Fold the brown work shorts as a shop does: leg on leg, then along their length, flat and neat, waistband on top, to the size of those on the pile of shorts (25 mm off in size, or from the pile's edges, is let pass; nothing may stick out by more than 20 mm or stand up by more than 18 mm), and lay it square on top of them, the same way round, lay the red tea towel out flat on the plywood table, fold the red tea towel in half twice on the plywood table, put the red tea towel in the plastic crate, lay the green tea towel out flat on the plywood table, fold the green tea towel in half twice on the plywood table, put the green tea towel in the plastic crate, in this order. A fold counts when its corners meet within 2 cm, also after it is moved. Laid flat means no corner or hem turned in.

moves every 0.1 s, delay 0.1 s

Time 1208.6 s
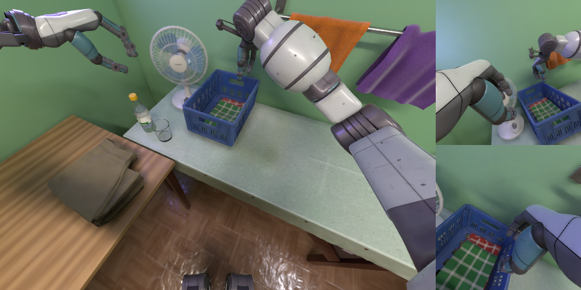C554 R529591413493600499543504590059t521518653i530598654m506598654e599579317 L435554364546584528457549424032t521468654i529416655m505416654e331533237 E500554

R508491469501499499500e520502489
R509493469501499499500e521502489
R511493469501499499500e521502488
R512495469501499500500e521504486
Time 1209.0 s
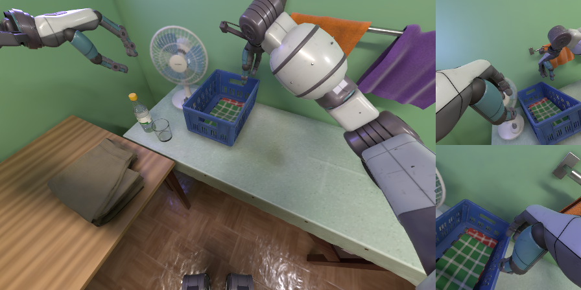C554 R532588400494600502541501591060t521518653i530598654m506598654e607580312 L435554364546584528457549424032t521468654i529416655m505416654e331533237 E500554

R512494469501498500500e521503485
R513497470e521503485
R512498472500499500500
R510499478
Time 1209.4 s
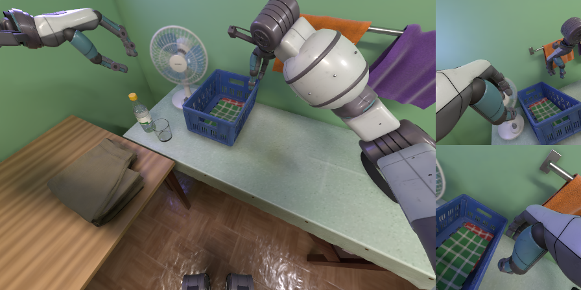C554 R537586388494600504540498592060t521518653i530598654m506598654e616582306 L435554364546584528457549424032t521468654i529416655m505416654e331533237 E500554

R508500485500500499500
R504500492
hold
hold
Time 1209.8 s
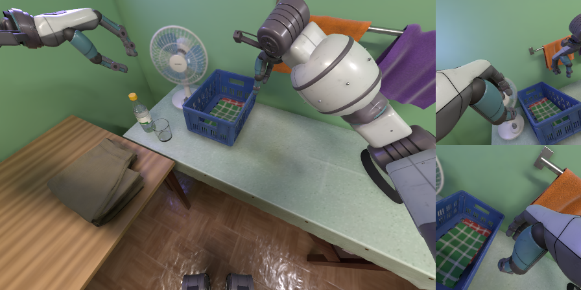C554 R540586382495600505539498592060t521518653i530598654m506598654e621583302 L435554364546584528457549424032t521468654i529416655m505416654e331533237 E500554

hold
R501498495502498500500t500497500i500503500m500503500 L500499499t500503500i500497500m500497500
R501496489504497500500t500493500i500507500m500506500 L499498499501499500500t500506500i500494500m500494500
R503494483506496500500t500491500i500509500m500509500 L499497497t500509500i500491500m500491500
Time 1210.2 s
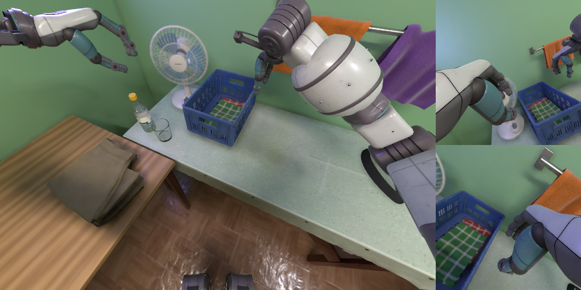C554 R540585381495600506538496592063t521516653i530599654m506600654e621583301 L435554363546584528457549424035t521470653i530414655m505414654e331533237 E500554

R503492478507495500500t500489500i500510500m500510500 L499497496t500511500i500490500m500490500
R504491476507495500500t500489500i500511500m500511500 L498496496500499499500t500511500i500489500m500489500
R503492476507495500500t500489500i500511500m500511500e520498482 L498496497t500511500i500489500m500489500
R503492477508495500500t500489500i500511500m500511500 L498496497501498500500t501511500i500489500m500489500
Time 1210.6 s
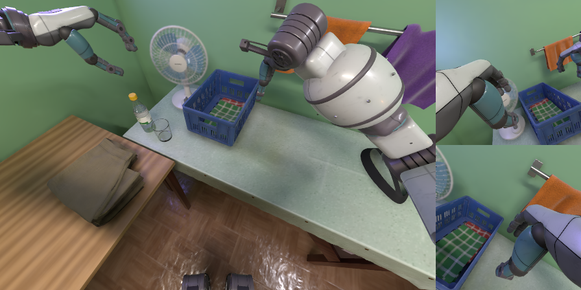C554 R541582373494599516532487594089t521503653i530613655m506613654e628583296 L434552362546584530459550423061t521482654i530401655m505401654e330533235 E500554

R503492477508495500500t500489500i500510500m500510500 L498497497t501512500i500489500m500490500
R503493476507495500500t501490499m500510500 L499497496501499500500t500512500i500489500m500490500
R503492477507495500500t501492499i500505500m500508500 L499496496t500511500i500490500m500489500
R503492477508495500500i500505499m500505500 L498496497500499500500t500511500i500490500m500489500
